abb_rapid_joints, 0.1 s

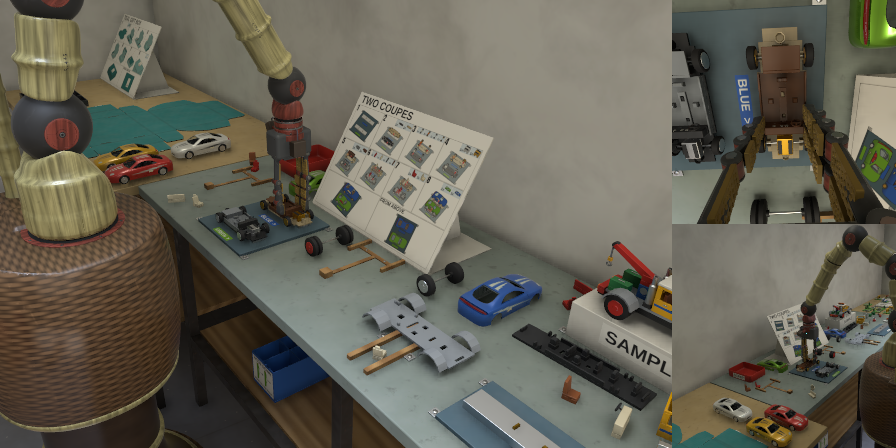R joints 0 8 40 100 -1 31 91, 507 2 49, 0 -1 -100, 100 0 0, 45. Torso joints 193. Base. Camera -158 -1096 647, 52 72 -46, 81 -58 1
MoveAbsJ [-0.3,8.4,40.4,100.4,-0.6,30.6,90.6], vmax, fine, tool0;
g_MoveTo 45.3;
Set_torso [192.6];
Set_base [0.0,0.0,0.0];

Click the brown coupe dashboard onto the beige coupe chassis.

MoveAbsJ [-0.3,9.0,40.8,100.2,-0.7,30.1,90.7], vmax, fine, tool0;
g_MoveTo 26.5;
Set_base [0.1,0.0,0.0];
